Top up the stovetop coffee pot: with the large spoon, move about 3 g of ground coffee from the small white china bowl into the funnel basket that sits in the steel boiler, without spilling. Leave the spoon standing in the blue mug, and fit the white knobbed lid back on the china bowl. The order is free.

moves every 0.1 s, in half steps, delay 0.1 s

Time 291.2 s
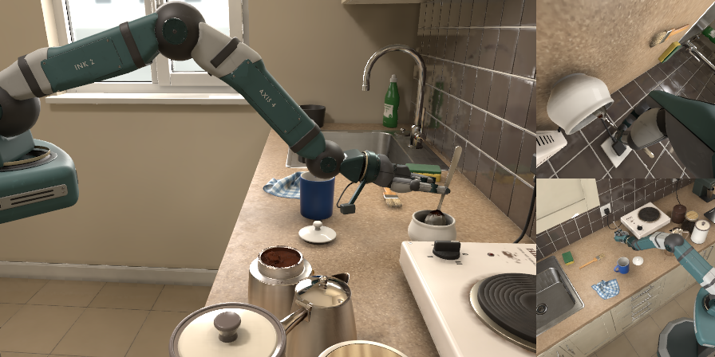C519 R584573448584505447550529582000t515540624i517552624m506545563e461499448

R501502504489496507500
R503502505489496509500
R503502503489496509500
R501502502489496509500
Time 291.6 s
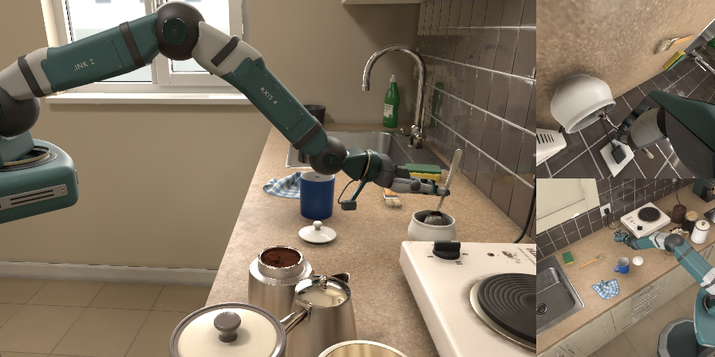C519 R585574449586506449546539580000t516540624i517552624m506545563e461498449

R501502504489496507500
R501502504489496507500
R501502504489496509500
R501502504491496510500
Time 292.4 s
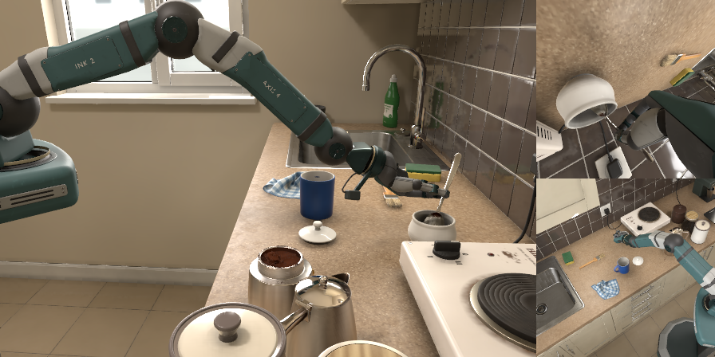C519 R586576450588508453535556575000t516540624i517552624m506545563e461498449

R499504504489494507500
R499504504489494507500
R499504502489494507500
R499504502489494507500
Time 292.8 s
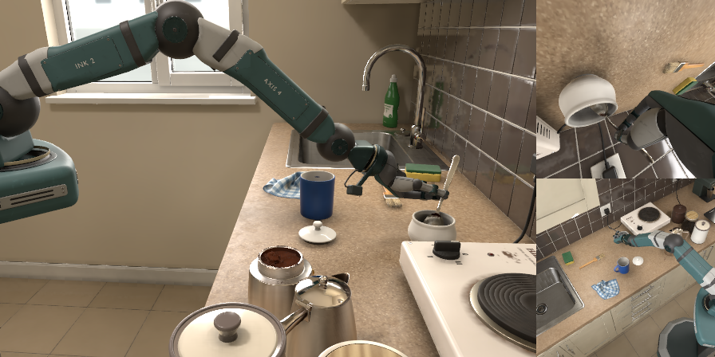C519 R585576452589509456528564571000t516540624i517552624m506545563e461498450

R499506504489494507500
R499506504489494507500
R499506502490494505500
R499504502488494505500
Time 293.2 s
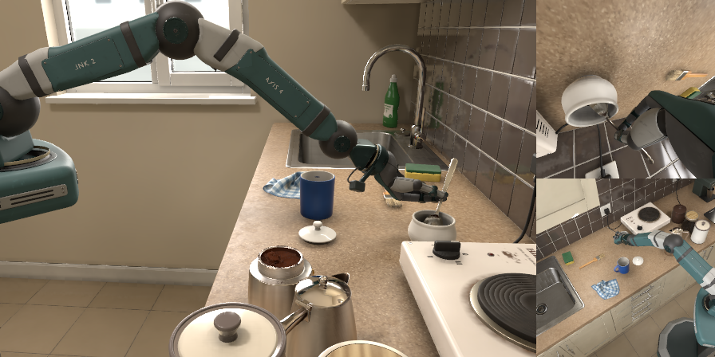C519 R585578452591511459522571567000t516540624i517552624m506545563e461498450

R498504501488492505500
R498504501488494507500
R498506501490494505500
R498506499490494505500
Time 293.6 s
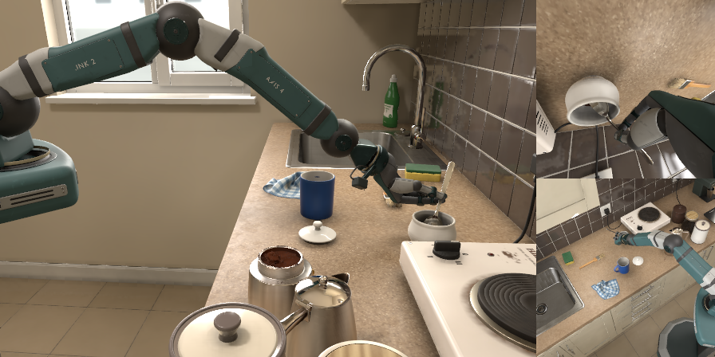C519 R585579453592511463515577562000t516540624i517552624m506545563e461499450

R496506499488492505500
R496506499488492505500
R496506501490492505500
R496506499490494505500
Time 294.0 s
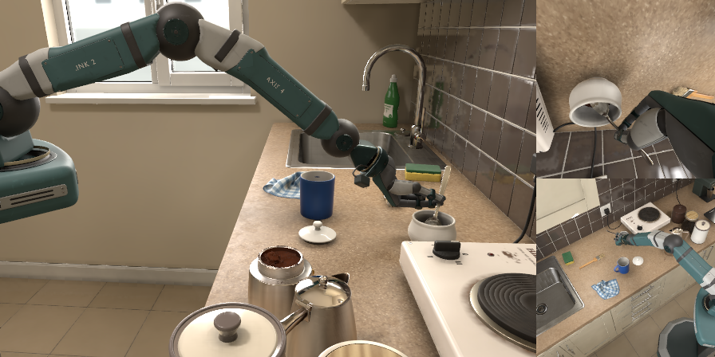C519 R584580453594512467509583556000t516540624i517552624m506545563e461499450

R496506499490492505500t500511496
R496504499488492505500
R498502501488492505500
R498502501491492503500
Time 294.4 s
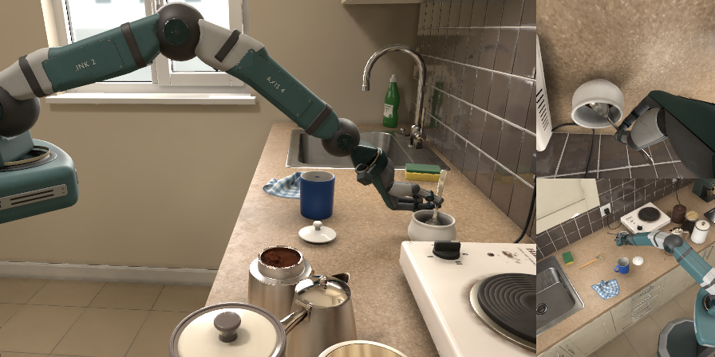C519 R584582453595513472503587549000t516540624i517552624m506545563e461499450

R497502503491492503500
R496502501489492503500
R498502501489490503500
R498502501488492505500
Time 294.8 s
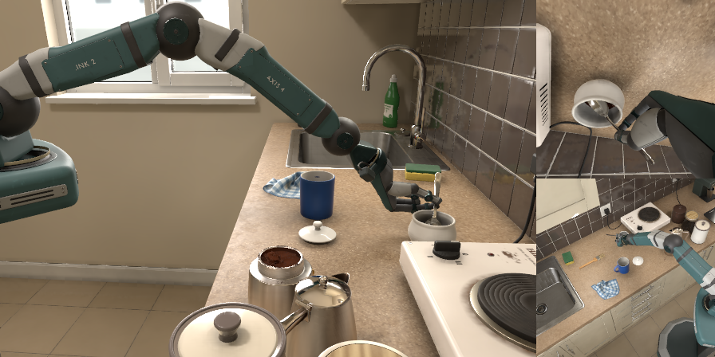C519 R583582454596513477498591542000t516540624i517552624m506545563e461499450

R496502501490492505500
R496500501489492503500
R496500501489490501500
R495500503489490501500
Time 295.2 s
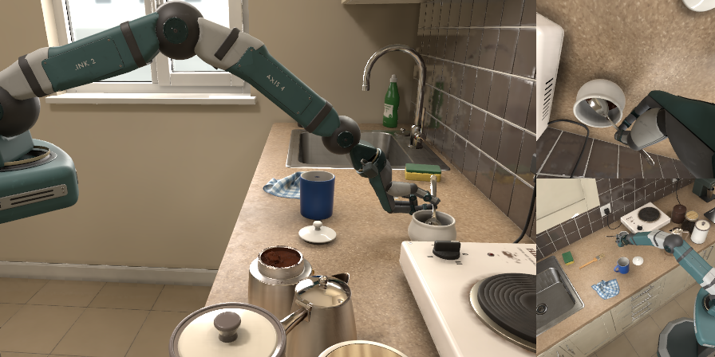C519 R582583454597514483492594534000t516540624i517552624m506545563e461498450

R495500503489490501500
R495500503489490501500
R496500501491492502500
R496500501491492503500
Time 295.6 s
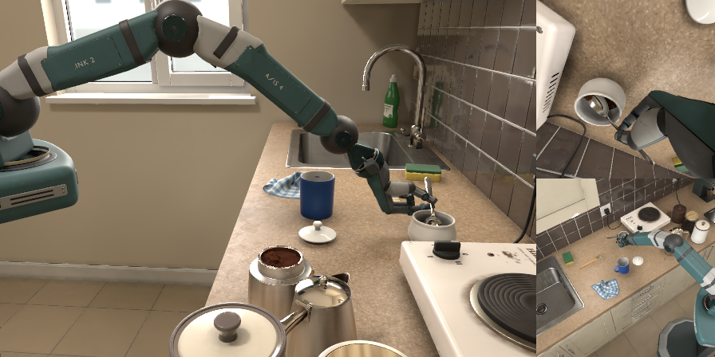C519 R581583455598514489489596526000t516540624i517552624m506545563e461497450

R494500500489490503500
R494498500489490501500
R496498501489490501500
R495494503491492502500
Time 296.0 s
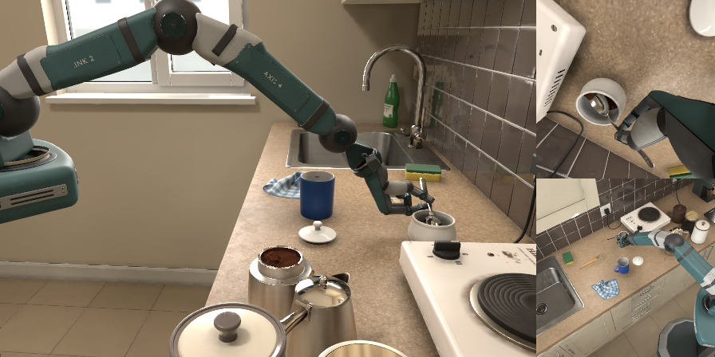C519 R580583456599515495486597518000t516540624i517552624m506545563e460496450

R494490505494494500500
R497482510498498499500
R500478513504502499500
R503478509509508498500
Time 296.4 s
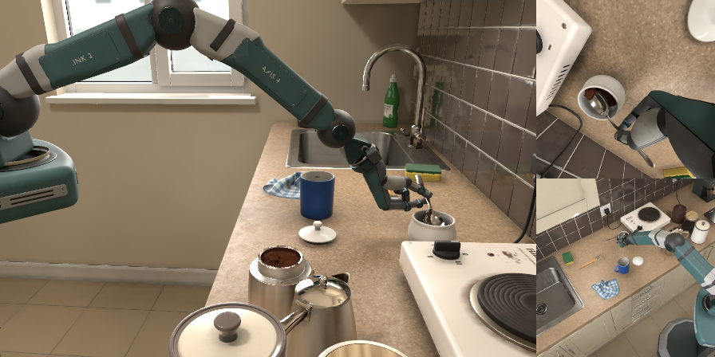C519 R579580457599515498485598515000t516540624i517552624m506545563e459494451

R507480506513512500500
R507482504515512500500
R507482504513512498500
R507482504513512498500
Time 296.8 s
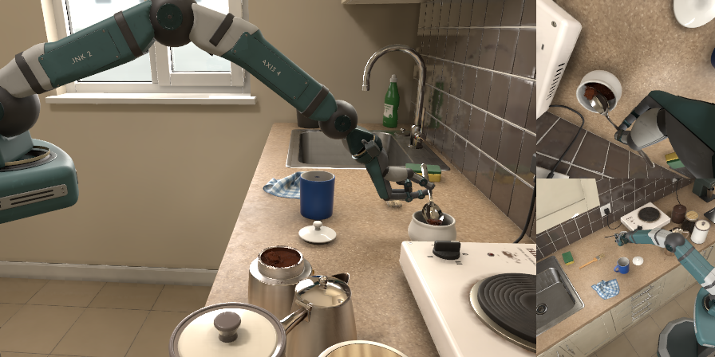C519 R581576458598515491488596525000t516540624i517552624m506545563e459493451

R507482504513510498500
R502484507504504499500
R498486508496494501500
R493488508489490501500
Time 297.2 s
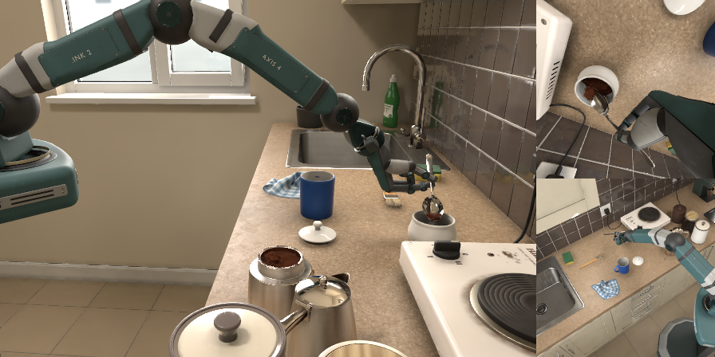C519 R582572460598514487490595531000t516540624i517552624m506545563e458492452

R491488508487488502500
R491488508487486502500
R494484507487486502500
R494474505487488502500
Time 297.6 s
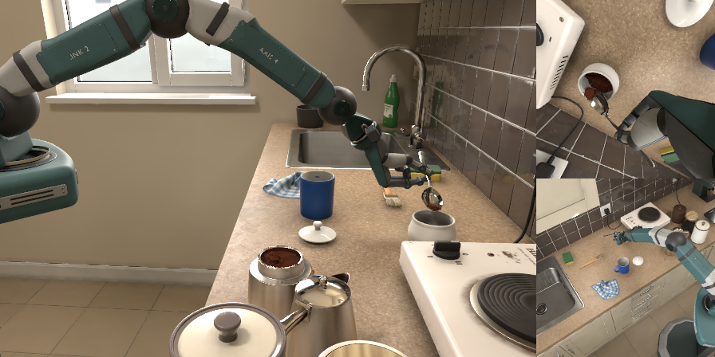C519 R580570462599515495486597521000t516540624i517552624m506545563e457489452

R493464504489490501500
R493460502491492502500
R496464501493492502500
R498480499496496501500
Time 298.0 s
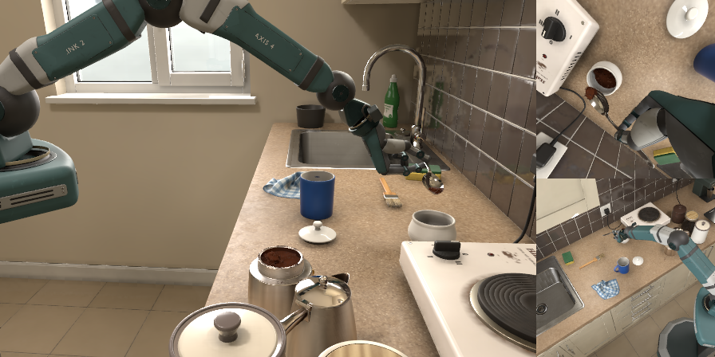C519 R579562463599516502484598512000t516540624i517552624m506545563e454485452

R500492500
hold
hold
hold
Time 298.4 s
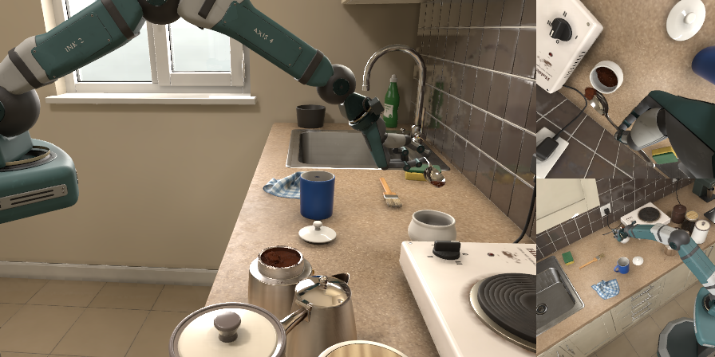C519 R579560463599517503483598511000t516540624i517552624m506545563e453483452

hold
hold
hold
hold
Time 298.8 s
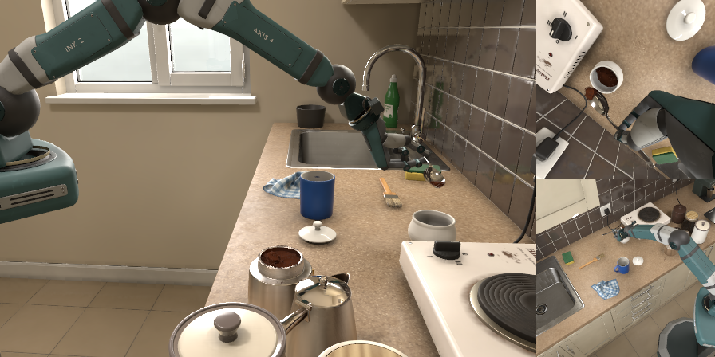C519 R579560463599517503483598511000t516540624i517552624m506545563e453483452

hold
hold
hold
hold
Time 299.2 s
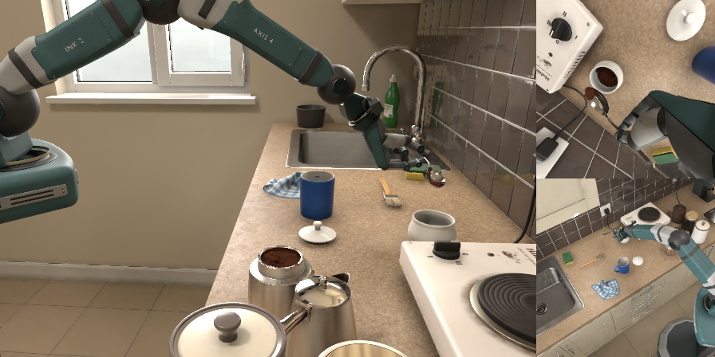C519 R579560463599517503483598511000t516540624i517552624m506545563e453483452

hold
hold
hold
hold
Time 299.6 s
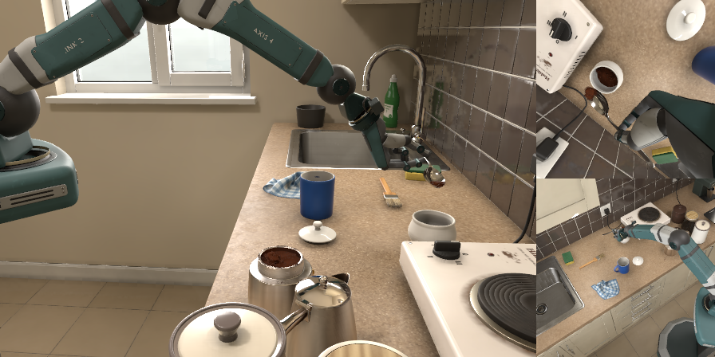C519 R579560463599517503483598511000t516540624i517552624m506545563e453483452

hold
hold
hold
hold
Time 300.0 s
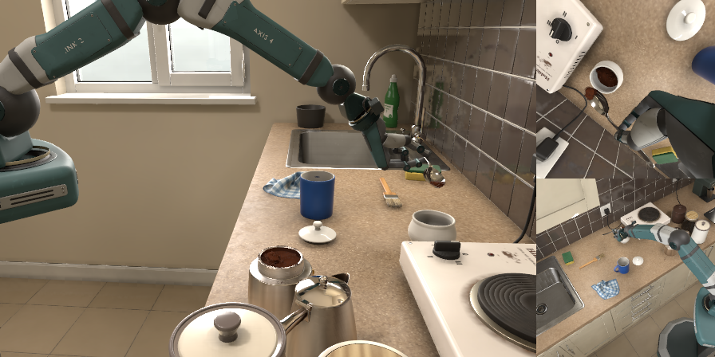C519 R579560463599517503483598511000t516540624i517552624m506545563e453483452

hold
hold
hold
hold
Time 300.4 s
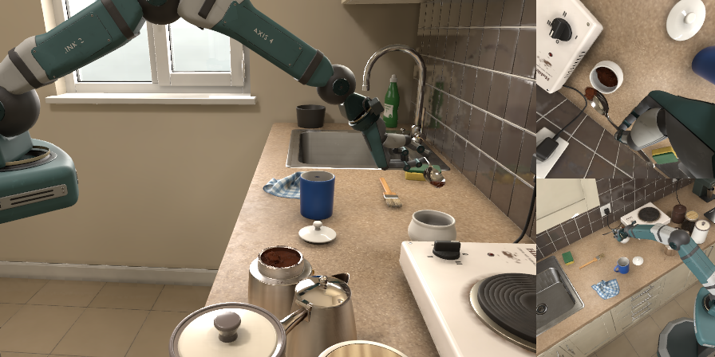C519 R579560463599517503483598511000t516540624i517552624m506545563e453483452

R489500488
R478500477500502500500
R468500466500504500500
R462500460500506500500
